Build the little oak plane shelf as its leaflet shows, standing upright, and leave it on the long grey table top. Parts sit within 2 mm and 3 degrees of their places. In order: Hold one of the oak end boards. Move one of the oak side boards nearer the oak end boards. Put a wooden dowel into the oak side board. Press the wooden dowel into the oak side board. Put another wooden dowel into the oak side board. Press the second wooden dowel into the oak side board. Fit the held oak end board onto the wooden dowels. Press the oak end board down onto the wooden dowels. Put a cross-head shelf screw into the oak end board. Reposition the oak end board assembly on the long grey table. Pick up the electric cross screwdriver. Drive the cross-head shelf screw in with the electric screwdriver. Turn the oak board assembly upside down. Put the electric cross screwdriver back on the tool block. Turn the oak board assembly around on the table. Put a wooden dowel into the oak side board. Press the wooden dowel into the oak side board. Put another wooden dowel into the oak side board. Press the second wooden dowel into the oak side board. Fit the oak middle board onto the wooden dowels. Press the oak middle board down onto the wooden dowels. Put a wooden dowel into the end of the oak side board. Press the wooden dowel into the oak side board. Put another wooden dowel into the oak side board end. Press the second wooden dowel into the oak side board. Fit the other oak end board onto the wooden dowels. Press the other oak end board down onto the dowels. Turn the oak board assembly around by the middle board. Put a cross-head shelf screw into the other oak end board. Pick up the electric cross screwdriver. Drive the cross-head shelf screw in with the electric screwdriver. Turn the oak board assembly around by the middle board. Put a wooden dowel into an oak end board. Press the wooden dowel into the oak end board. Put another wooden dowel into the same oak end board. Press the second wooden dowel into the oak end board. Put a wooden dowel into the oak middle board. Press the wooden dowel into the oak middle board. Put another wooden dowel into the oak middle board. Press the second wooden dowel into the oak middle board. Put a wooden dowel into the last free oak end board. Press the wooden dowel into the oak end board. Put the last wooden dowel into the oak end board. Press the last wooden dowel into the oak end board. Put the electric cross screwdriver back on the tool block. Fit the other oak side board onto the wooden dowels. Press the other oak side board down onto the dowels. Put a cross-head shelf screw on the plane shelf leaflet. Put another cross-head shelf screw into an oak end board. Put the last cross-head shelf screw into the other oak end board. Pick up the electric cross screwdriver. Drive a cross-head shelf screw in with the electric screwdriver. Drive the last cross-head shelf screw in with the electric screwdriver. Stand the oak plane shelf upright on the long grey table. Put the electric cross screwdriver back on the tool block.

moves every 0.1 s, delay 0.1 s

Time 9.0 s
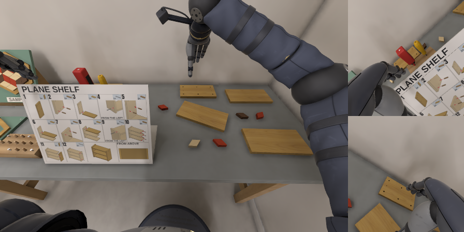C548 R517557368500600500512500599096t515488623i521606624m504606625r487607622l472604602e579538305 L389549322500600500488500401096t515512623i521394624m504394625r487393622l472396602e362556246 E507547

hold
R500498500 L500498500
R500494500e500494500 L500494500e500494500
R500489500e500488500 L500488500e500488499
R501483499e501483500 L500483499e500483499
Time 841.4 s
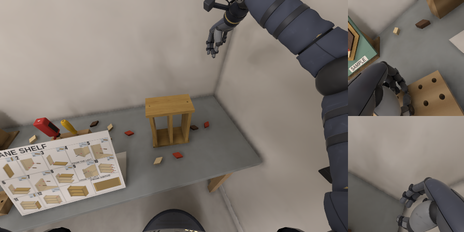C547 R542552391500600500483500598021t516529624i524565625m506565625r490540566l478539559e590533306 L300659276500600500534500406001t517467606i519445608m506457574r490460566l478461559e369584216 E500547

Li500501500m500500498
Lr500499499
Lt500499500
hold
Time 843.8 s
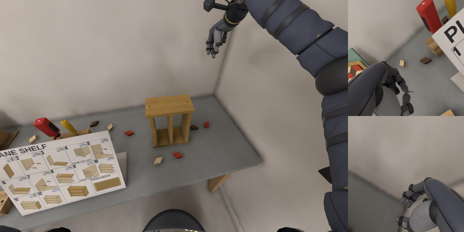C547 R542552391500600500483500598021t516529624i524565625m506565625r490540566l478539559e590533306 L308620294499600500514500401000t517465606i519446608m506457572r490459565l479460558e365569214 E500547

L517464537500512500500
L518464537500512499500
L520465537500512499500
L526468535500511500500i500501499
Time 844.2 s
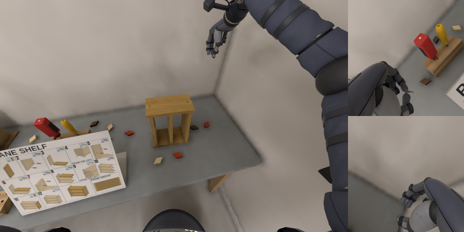C547 R542552391500600500483500598021t516529624i524565625m506565625r490540566l478539559e590533306 L316604311500600500495500400000t517465606i519446608m506457572r490459565l479460558e362561225 E500547

L533472531500510500500
L541477526500508500500
L547482521500505500500
L550486517500503500500
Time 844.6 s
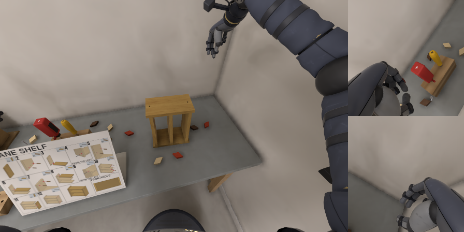C547 R542552391500600500483500598021t516529624i524565625m506565625r490540566l478539559e590533306 L331593324500600500481500402000t517464606i519446607m506457572r490459565l479460558e361556232 E500547

L551489515501503500500t500495501i500503501m500500502r500500502l500501501
L551490514501503499500e501502501
L552491514500503499500t500495500l500500501e500500505
L552490515t500500499i500501499
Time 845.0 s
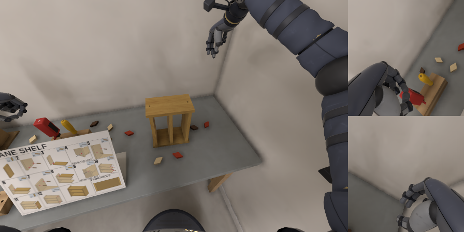C547 R542552391500600500483500598021t516529624i524565625m506565625r490540566l478539559e590532306 L354587331500600500477500403000t517461607i519448609m506457574r490459566l479461559e361556232 E500547

L551490514500502500500t500499499i500502499m500499500r500500499l500500499
L533494508m500499499l500500499
L512498503r500500498
Lm500500499
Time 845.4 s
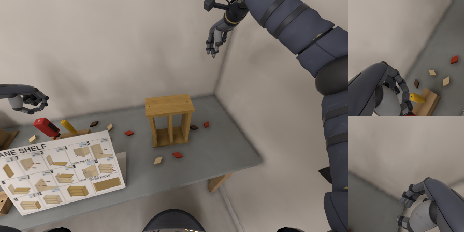C547 R542552391500600500483500598021t516529624i524565625m506565625r490540566l478539559e590532306 L371584335499600500475500403000t517461607i519448608m506456573r490459565l479461559e360553235 E500547

Ll500500499
hold
hold
L499500499500499500500
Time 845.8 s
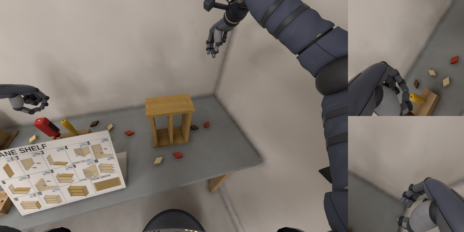C547 R542552391500600500483500598021t516529624i524565625m506565625r490540566l478539559e590532306 L371584336500600500475500403000t517461607i519448608m506456572r490459564l478461558e361553236 E500547

L486503495500494500500t500500499i500500499
L471507491500488500500t500503500i499495500m500500501r500500501l501500501
L460510487500484500500t501507501i499491500m500500502
L456510486500483500500t501507500i499490500r500500502l500500502
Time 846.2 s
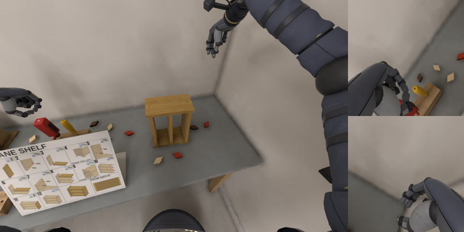C547 R542552391500600500483500598021t516529624i524565625m506565625r490540566l478539559e590532306 L363586333500600500487500401000t517462606i519446608m506456573r490459565l479461558e361555233 E500547

L455510486500482500500t500505500i499494500l500500501
L455510486500481500500
L455511486500481500500e502508490
L455511486500482501500e501507494
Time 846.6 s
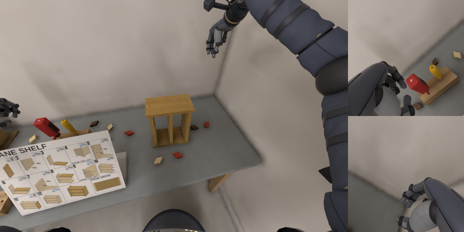C547 R542552391500600500483500598021t516529624i524565625m506565625r490540566l478539559e590533306 L342591327500600500515500401006t517468606i518438608m506456574r490459566l479461560e361558227 E500547

L454511485500482501500e501505495
L455512485500482500500
L456513484500481500500
L457517480500481501500
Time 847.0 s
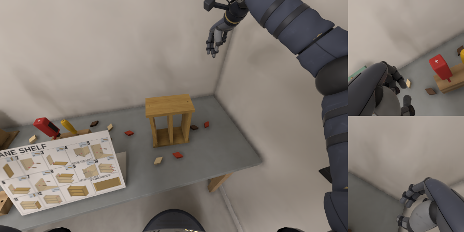C547 R542552391500600500483500598021t516529624i524565625m506565625r490540566l478539559e590532306 L322596320501600500542500409006t517468607i518438608m506456574r490459566l479461560e362560225 E500547

L460522476500483501500
L464526472500484500500
L469530469500485500500e503508488
L474533468500486501500e504511486
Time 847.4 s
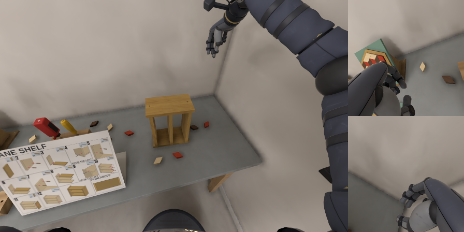C547 R542552391500600500483500598021t516529624i524565625m506565625r490540566l478539559e590532306 L305607309501600500564499423006t517468607i518438608m506456574r490459566l479461560e362561223 E500547

L476534467500487501500
L477534467500488501500
L477535466500488500500
L477535466500488500500
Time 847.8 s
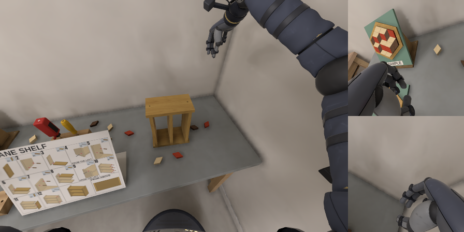C547 R542552391500600500483500598021t516529624i524565625m506565625r490540566l478539559e590532306 L294622294500600500578500437006t517468607i518438608m506456574r490459566l479461560e363565218 E500547

L477534466500488501500e502507497
L477534467500488501500e501508502
L477535467500487500500e500508508
L478532469500488500500e501514510
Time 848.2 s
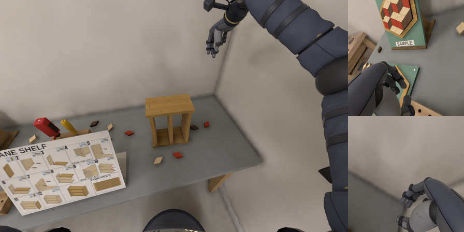C547 R542552391500600500483500598021t516529624i524565625m506565625r490540566l478539559e590533306 L284638279500600500588500453006t517468607i518438608m506456574r490459566l479461560e364567217 E500547

L485525479500493501500e506528506
L493521491500497501500e508534507
L497520496500498500500e509531510
L499516498e507522509
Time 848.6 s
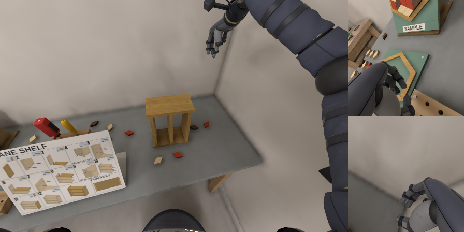C547 R542552391500600500483500598021t516529624i524565625m506565625r490540566l478539559e590532306 L279649271500600501592500462006t517468607i518438608m506456574r490459566l479461560e366578221 E500547

L500508499e504510504
hold
hold
hold
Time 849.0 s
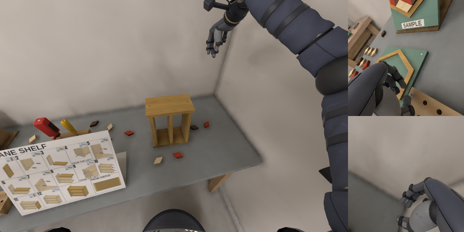C547 R542552391500600500483500598021t516529624i524565625m506565625r490540566l478539559e590532306 L278652271500600500593500462006t517468607i518438608m506456574r490459566l479461560e368583223 E500547

L500506500
L500513500
L500516501
L501515501
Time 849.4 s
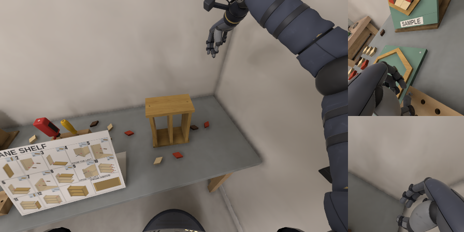C547 R542552391500600500483500598021t516529624i524565625m506565625r490540566l478539559e590532306 L278656271500600500593500462006t517468607i518438608m506456574r490459566l479461560e368585225 E500547

L501509500
hold
hold
hold
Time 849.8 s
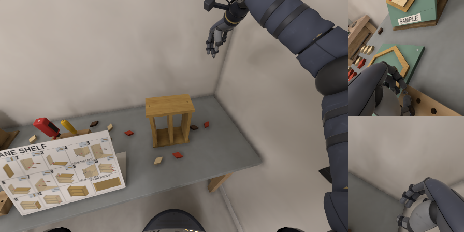C547 R542552391500600500483500598021t516529624i524565625m506565625r490540566l478539559e590532306 L279659271500600500593500462006t517468607i518438608m506456574r490459566l479461560e370589228 E500547

Lt500496500i500504500
Lt500495500i501505500
Li501505500
Li501505500
Lt500499500i500505500
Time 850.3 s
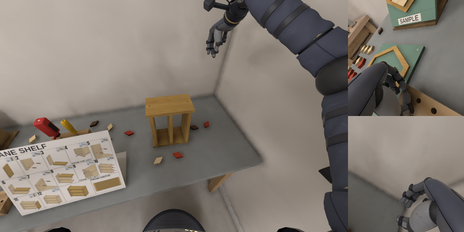C547 R542552391500600500483500598021t516529624i524565625m506565625r490540566l478539559e590532306 L279659271500600500593500462000t517464607i519442608m506456574r490459566l479461560e370589228 E500547

Lt500503499i500500499r500500499
L500501500i500499499m500500499l500500499
hold
Lt500499500i500501500r500500499
